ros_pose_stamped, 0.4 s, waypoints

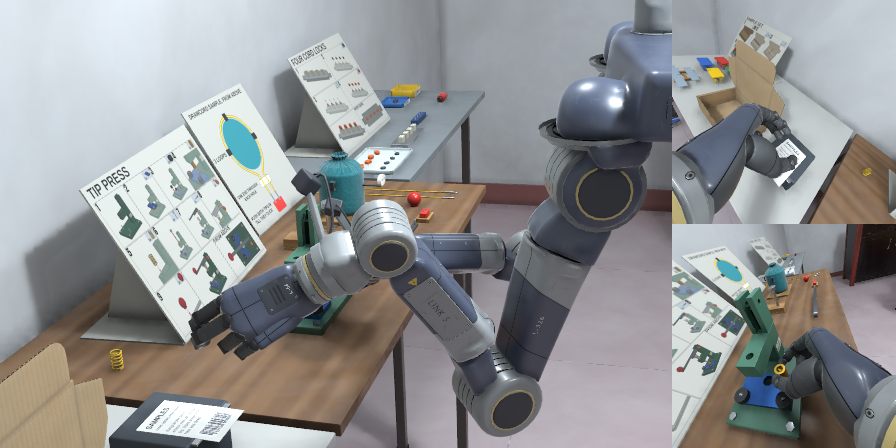R 563 -66 64, 78 -8 -62, -9 -100 3, 6, tips 16 31 124, 17 60 125, 7 45 63, -10 43 56, -22 42 51. L 491 412 211, 71 -33 -62, -42 -91 0, 33, tips 15 -23 125, 24 -71 126, 6 -71 125, -10 -40 66, -21 -39 59. Base. Camera -61 1361 714, 36 -87 -33, -93 -36 -6
right_pose: {position: {x: 0.5634, y: -0.0664, z: 0.0638}, orientation: {x: 0.899, y: -0.034, z: 0.436, w: 0.030}}
right_gripper: {position: 0.0064}
right_thumb: {thumb_x: 0.0165, thumb_y: 0.0307, thumb_z: 0.1242}
right_index: {index_x: 0.0169, index_y: 0.0595, index_z: 0.1254}
right_middle: {middle_x: 0.0065, middle_y: 0.0447, middle_z: 0.0625}
right_ring: {ring_x: -0.0099, ring_y: 0.0431, ring_z: 0.0561}
right_little: {little_x: -0.0219, little_y: 0.0418, little_z: 0.0508}
left_pose: {position: {x: 0.4913, y: 0.4117, z: 0.2110}, orientation: {x: 0.878, y: -0.194, z: 0.427, w: 0.095}}
left_gripper: {position: 0.0329}
left_thumb: {thumb_x: 0.0150, thumb_y: -0.0231, thumb_z: 0.1246}
left_index: {index_x: 0.0237, index_y: -0.0712, index_z: 0.1255}
left_middle: {middle_x: 0.0060, middle_y: -0.0708, middle_z: 0.1251}
left_ring: {ring_x: -0.0101, ring_y: -0.0402, ring_z: 0.0658}
left_little: {little_x: -0.0212, little_y: -0.0393, little_z: 0.0592}
base: {forward: 0.0000, left: 0.0000, turn_left: 0.000}

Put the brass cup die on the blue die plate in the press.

right_pose: {position: {x: 0.5647, y: -0.0656, z: 0.0549}, orientation: {x: 0.899, y: -0.035, z: 0.435, w: 0.030}}
right_gripper: {position: 0.0000}
right_thumb: {thumb_x: 0.0195, thumb_y: 0.0477, thumb_z: 0.1192}
right_index: {index_x: 0.0188, index_y: 0.0436, index_z: 0.1195}
right_middle: {middle_x: 0.0065, middle_y: 0.0449, middle_z: 0.0633}
right_ring: {ring_x: -0.0100, ring_y: 0.0433, ring_z: 0.0560}
right_little: {little_x: -0.0215, little_y: 0.0419, little_z: 0.0507}
left_pose: {position: {x: 0.4910, y: 0.4114, z: 0.2112}, orientation: {x: 0.878, y: -0.194, z: 0.427, w: 0.094}}
left_thumb: {thumb_x: 0.0149, thumb_y: -0.0232, thumb_z: 0.1246}
left_index: {index_x: 0.0237, index_y: -0.0706, index_z: 0.1255}
left_middle: {middle_x: 0.0060, middle_y: -0.0708, middle_z: 0.1250}
left_little: {little_x: -0.0212, little_y: -0.0391, little_z: 0.0593}
base: {forward: 0.0001, left: -0.0001, turn_left: 0.000}
